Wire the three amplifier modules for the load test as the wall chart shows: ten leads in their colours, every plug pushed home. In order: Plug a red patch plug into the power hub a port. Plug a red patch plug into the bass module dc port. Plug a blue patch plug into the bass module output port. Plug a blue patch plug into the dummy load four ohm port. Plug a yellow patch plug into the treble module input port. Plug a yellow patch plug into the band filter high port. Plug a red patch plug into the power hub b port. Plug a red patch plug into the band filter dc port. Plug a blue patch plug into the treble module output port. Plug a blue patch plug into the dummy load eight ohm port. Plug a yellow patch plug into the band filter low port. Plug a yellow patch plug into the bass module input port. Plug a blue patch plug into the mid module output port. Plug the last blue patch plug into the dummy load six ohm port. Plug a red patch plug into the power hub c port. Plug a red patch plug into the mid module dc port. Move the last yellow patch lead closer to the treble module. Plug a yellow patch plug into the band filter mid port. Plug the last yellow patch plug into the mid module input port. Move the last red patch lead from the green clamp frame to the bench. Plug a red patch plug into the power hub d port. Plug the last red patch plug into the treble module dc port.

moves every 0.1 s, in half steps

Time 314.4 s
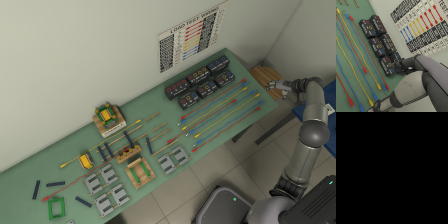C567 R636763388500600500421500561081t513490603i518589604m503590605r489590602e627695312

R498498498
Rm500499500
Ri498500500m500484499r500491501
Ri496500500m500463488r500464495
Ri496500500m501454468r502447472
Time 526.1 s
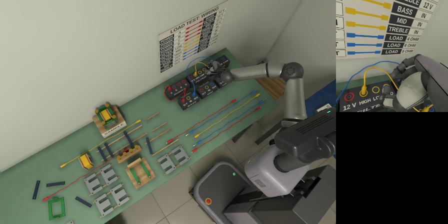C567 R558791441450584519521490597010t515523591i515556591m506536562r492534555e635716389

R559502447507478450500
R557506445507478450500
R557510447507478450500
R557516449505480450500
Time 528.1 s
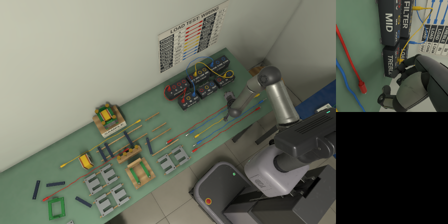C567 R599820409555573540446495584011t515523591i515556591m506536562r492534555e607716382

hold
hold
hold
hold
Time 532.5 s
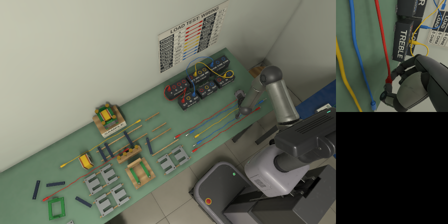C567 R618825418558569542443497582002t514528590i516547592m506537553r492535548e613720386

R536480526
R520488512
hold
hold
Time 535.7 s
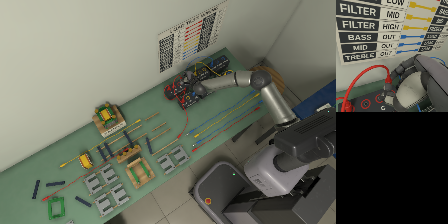C567 R519795428440577521527495596002t515528591i515547592m506537553r492536547e602722382

R428558501496512530500
R456568499498508518500
R478564498500504510500
R492554498
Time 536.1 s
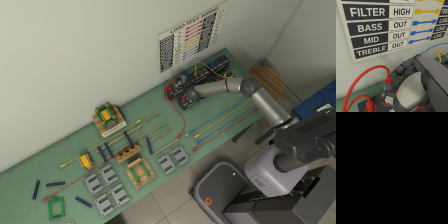C567 R511804428434572522532500595002t515528591i515547592m506537553r492536547e594734379

R498542498t502514492i503487491r500501499
R500528498t501510495i502491495m500501499
Rt501509495
hold
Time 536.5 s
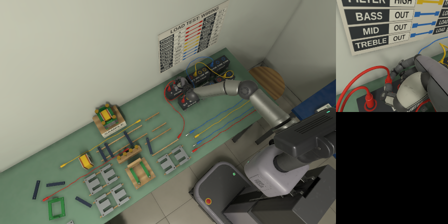C567 R511810428433571523532500595002t514528590i517547592m506538552r492537547e592738379

hold
hold
R502500496
R504502496
R504506496
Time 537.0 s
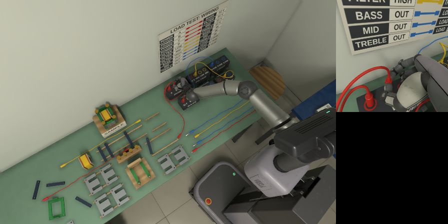C567 R511810428433571523532500595002t514528590i517547593m506538552r492537546e592738379

R504508498
R502512498
R500514498
R500516496
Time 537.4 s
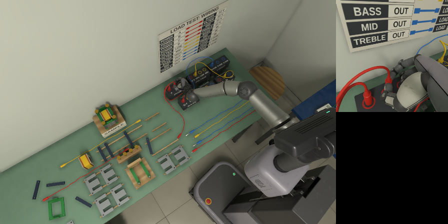C567 R511812428433571523532500595002t514528590i517547593m506538552r492537546e592740379

R498514496
Rt502510495i500491494
Rt502511495i501489493
Rt502513494i501488492
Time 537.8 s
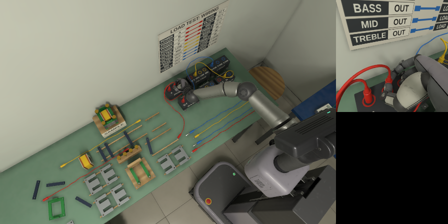C567 R511813428433571523532499595003t514528590i515547592m506538552r492537546e592741378

Rt502515492i503486490
Rt502517491i504484489
Rt502518490i504483488
R498506496
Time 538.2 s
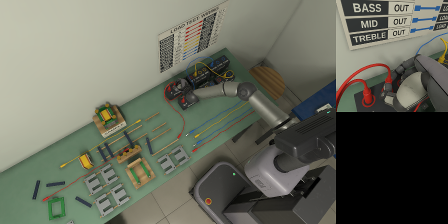C567 R511813428433571523532499595002t515528590i515547592m506538552r492537546e592741378

R496510494t502519489
R496514494
R498516492i504482487
R500518492
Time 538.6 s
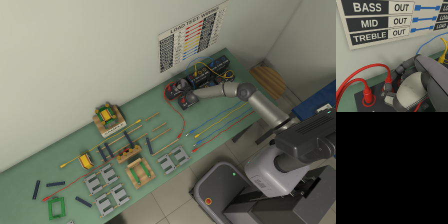C567 R511813428433570523532499595002t515528590i515547592m506538552r492537546e591741378

R502520496
R500522498t501519489
R496522500
R494524498
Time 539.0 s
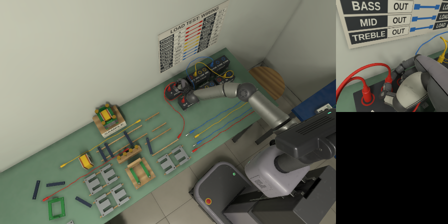C567 R511814428433570524532499595003t516528590i516547592m506538552r492537546e591742378

hold
R496520496
hold
hold
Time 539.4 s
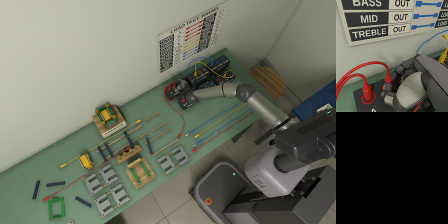C567 R511816428433570523532499595002t516528590i516547592m506538552r492537546e591743378

hold
R498502494t500510495i502490495
R498496494t500500499i500499500
R498494496t500498500i500501500
R498492496t500497500i500503500
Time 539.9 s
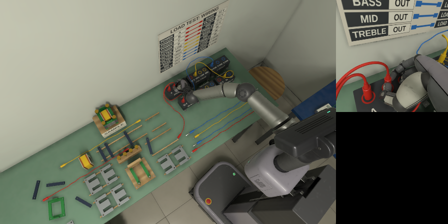C567 R511815428433571523532499595004t516527590i516548592m506538552r492537546e591742378

R498492496t500496501i499504500
R502490496t500497500
R514482492t500499500
R528470490i500503500m500499504r500499503
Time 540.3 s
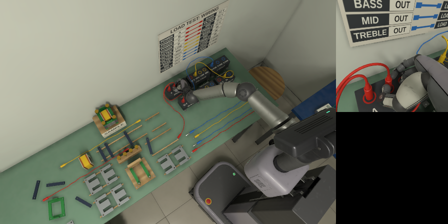C567 R511814427433571523532500595009t516524590i515552592m506538552r492537546e592741378

R532448488t499501500m500498506r500499504
R528426488i500501499m500498506r500499504e538436519
R518402486500498500500m500499506r500499505
R514386478500494498500t499498500i499502500
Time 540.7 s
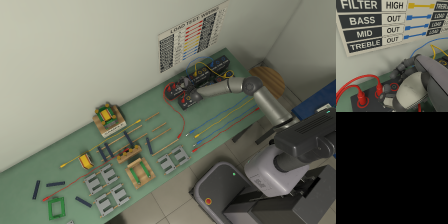C567 R515807426433571523532499595008t515525591i515554592m506536558r492535551e597732381

R509398454502480496500r500499504
R511422426502468494500m500501501
R511456406504456492500
R511482396504452492500
